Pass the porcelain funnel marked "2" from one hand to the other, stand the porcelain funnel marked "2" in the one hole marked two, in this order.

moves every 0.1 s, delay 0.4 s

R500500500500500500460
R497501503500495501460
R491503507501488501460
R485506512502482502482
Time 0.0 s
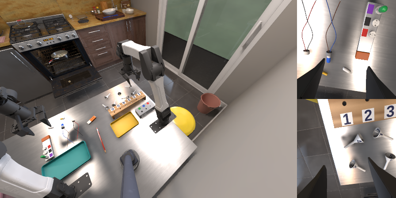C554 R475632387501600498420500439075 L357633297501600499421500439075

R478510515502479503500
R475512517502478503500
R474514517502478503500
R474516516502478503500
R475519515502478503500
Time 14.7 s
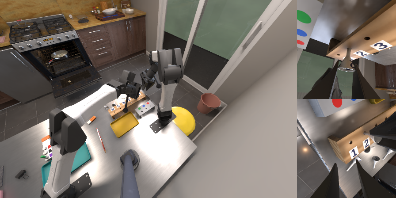C554 R492638374445581478428441464034 L482637361533572561413499549028

hold
hold
L500501500501500499522
L500500501
L500500501500500500500
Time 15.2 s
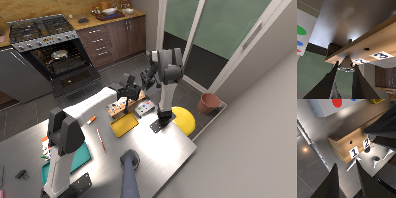C554 R492638374445581478428441464034 L481641361534571562412500548028

hold
L497493496
L493483488
L486470478
L481457470
L482455470
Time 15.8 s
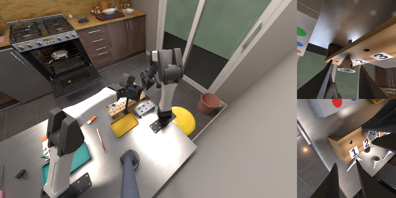C554 R492638374445581478428441464034 L481641361534571562412500548050

L486464477
L491479485
hold
L497498495
hold
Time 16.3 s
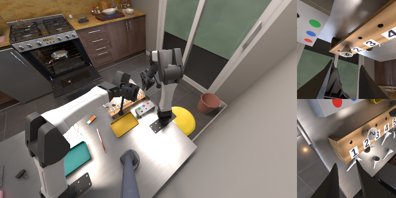C554 R492638374445581478428441464034 L476629352534570562412500548050

hold
hold
hold
hold
hold
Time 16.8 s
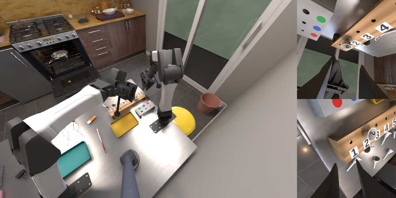C554 R493638374445581478428441464034 L474624349534571562412500548050

hold
hold
hold
hold
hold
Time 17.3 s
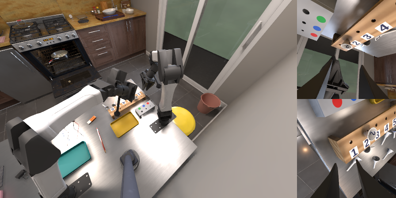C554 R492638374445581478428441464034 L474624349534571562412500548050

done
